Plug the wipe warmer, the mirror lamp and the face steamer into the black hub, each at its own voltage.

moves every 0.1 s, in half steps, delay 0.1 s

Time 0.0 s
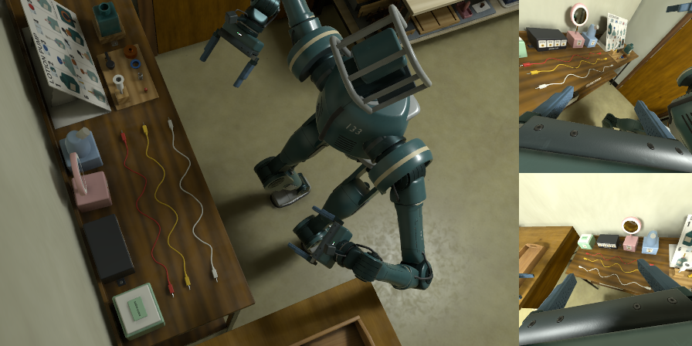C567 R507836459449558436425507566110e543834564 L568882368432543560553472580110e657911345

hold
R500496500 L500496500
R500486500e500486500 L500486500e500486500
R500474500e500472500 L500474500e500472502
R500462500e500462500 L500462500e500462502
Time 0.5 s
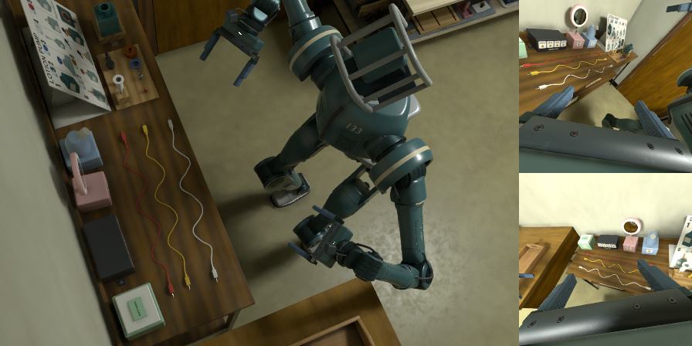C567 R507834459449558436425507566110e543833564 L567880368432543560553472580110e656910345

R500452500e502454498 L500452500e498454496
R500448500e502452498 L500448500e497450494
R500450500e502454498 L500450500e498452496
R500456500e500458500 L500456500e500458498
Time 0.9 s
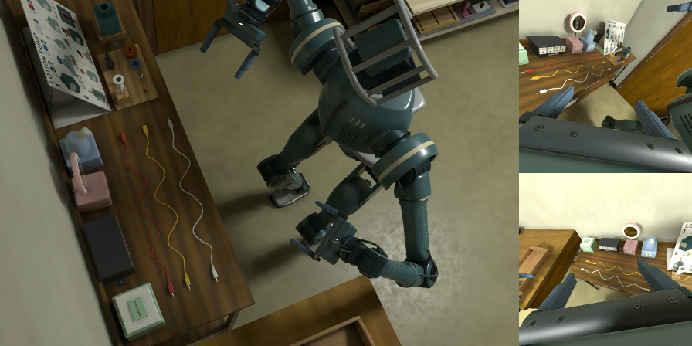C567 R507823459449558436425507566110e543821563 L568868368432543560553472580110e656898344

R500462500e500460500 L500462500e500462502
R500462500e500460500 L500462500e500462502
R500458500e500460500 L500458500e500458500
R500460500e500460500 L500460500e500460500
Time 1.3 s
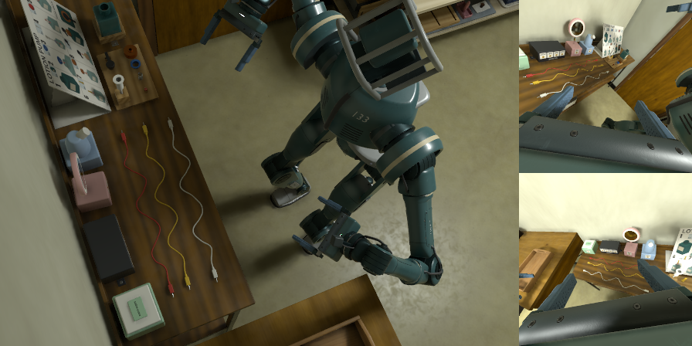C567 R507814459449558436425507566110e543812563 L568859368432543560553472580110e656889344

R500462500e500460500 L500462500e500460502
R500460500e500458500 L500460500e500460502
R500458500e500458500 L500458500e500458500
R500460500e500460500 L500460500e500460500
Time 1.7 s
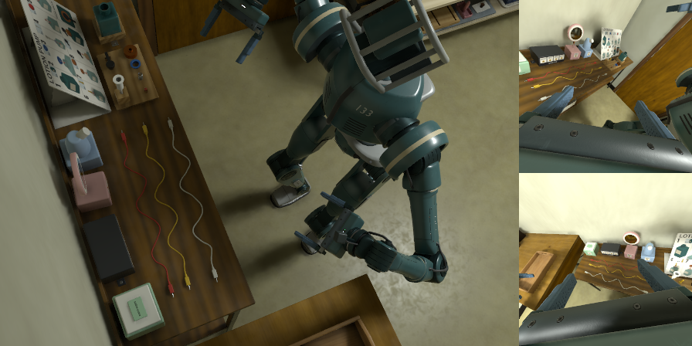C567 R507806459449558436425507566110e543805563 L568852368432543560553472580110e656883344

R500462500e498462500 L500462500e500462502
R500468500e496466502 L500470500e503466506
R500480500e496476502 L500480500e505476506
R500494500
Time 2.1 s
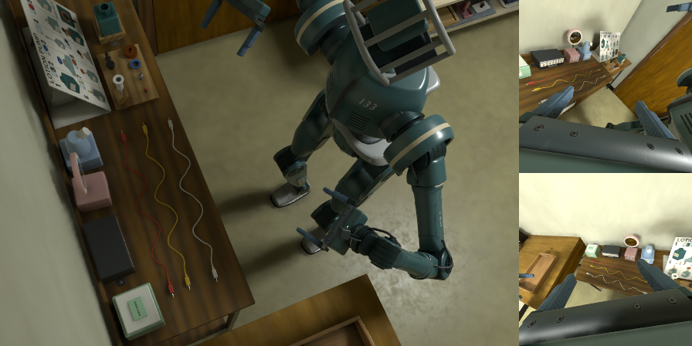C567 R507799459449558436425507566110e543797563 L568844368432543560553472580110e656875345

hold
hold
hold
hold
hold
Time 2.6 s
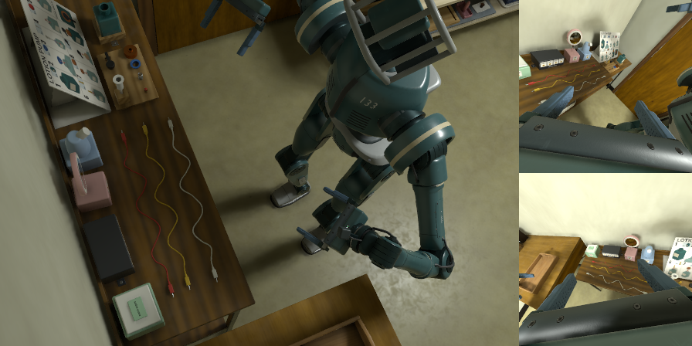C567 R507799460449558436425507566110e543796564 L568844368432543560553472580110e657874345

L498498504500502502500
L493492509503504506500e498498498
L490484517503506510500e500496496
L487478524506508515500e498496496
L484470532508510521500e496498498
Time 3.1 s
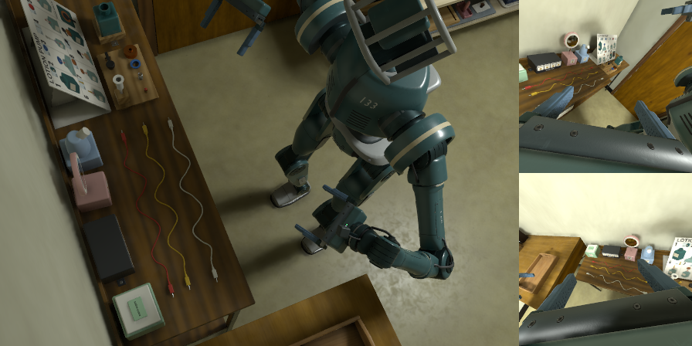C567 R507799459449558436425507566110e543796564 L566842370432540562556473578110e656873345

L480464536511512525500e494496497
L478456539513512527500e493494495
L476450541518512530500e493494495
L476446541522510532500e493494495
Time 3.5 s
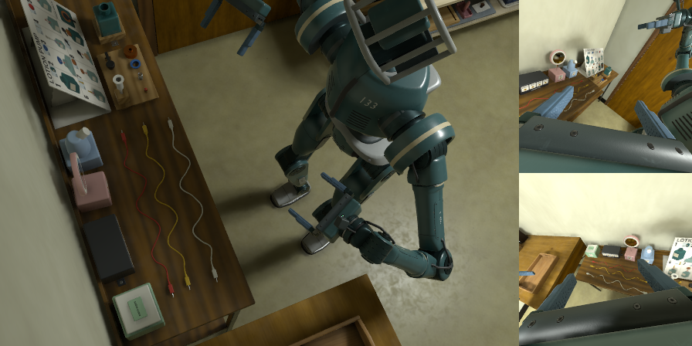C567 R507799459449558436425507566110e543796564 L562835378432523570566478572110e655872344

L474442537524506534500e491494495
L473438531526502533500e491492493
L472440521530496531500e491494495
L467446512531492527500e493492493
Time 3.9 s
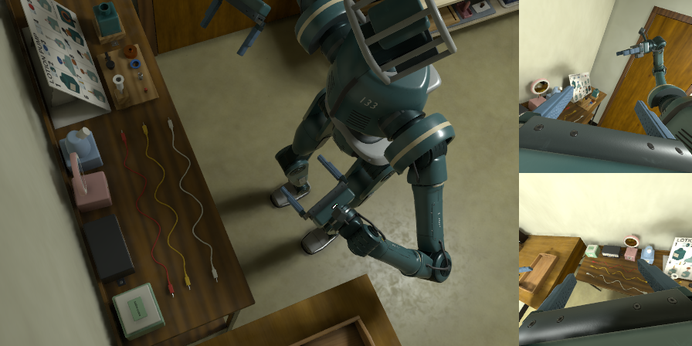C567 R507799459449558436425507566110e543796564 L556823386433495574574484565110e653870342

L462452500533486522500e491490493
L456462489534478518500e493490493
L451478477533472510500e493490493
L446496468530466501500e493488493
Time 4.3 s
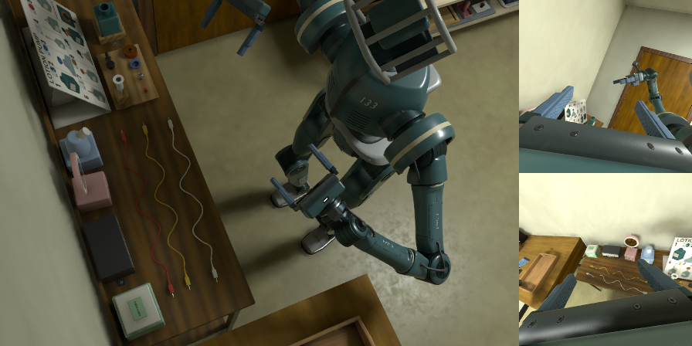C567 R507799459449558436425507566110e543796564 L548813386429467562570481569110e651868341

L441516458527462493500e493488493
L440538454522460485500e493488493
L440564450517456476500e493488493
L448586450512456466500e495486493
